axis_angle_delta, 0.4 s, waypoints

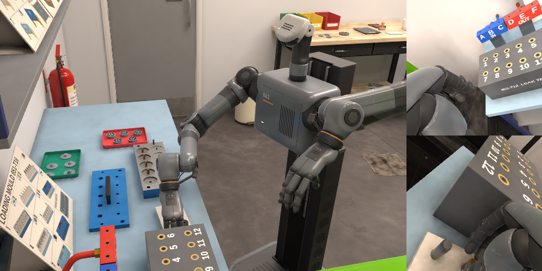R 608 77 50, 1 0 -100, 43 90 0, 10, tips 17 34 124, 25 61 125, 6 60 125, -13 40 66. L 424 404 330, -1 0 -100, -100 -7 1, 96, tips 17 13 122, 29 -106 123, 6 -107 125, -18 -107 121. Base. Camera 1100 965 928, -49 -74 -46, -83 55 1

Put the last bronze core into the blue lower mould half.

right position: 0.1 -0.1 -0.6; rotation: -0.42 -0.73 -0.54 0.1; gripper: 0.0; thumb: 0.0 0.3 0.0; index: 0.0 -0.8 0.0; middle: 0.0 -0.5 0.0; ring: 0.0 0.0 -0.1
left position: 0.0 0.0 0.0
base: 0.0 0.0 0.0
